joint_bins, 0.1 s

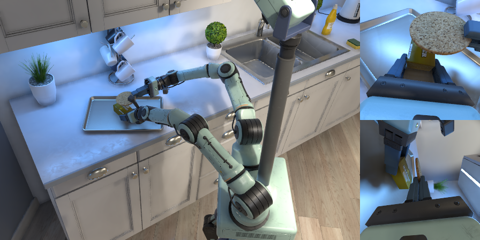R joints -104 -49 -119 80 38 46 -26, 519 -396 100, 78 61 -15, 10 12 99, 5. L joints -47 71 -14 59 141 -5 34, 541 -327 24, 63 -54 -56, -66 -75 0, 65. Torso joints 327. Camera 181 862 1070, 6 -75 -66, -99 -12 4

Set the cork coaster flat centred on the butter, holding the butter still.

123 125 124 124 127 130 127 19 128 128 128 128 128 128 128 174 128
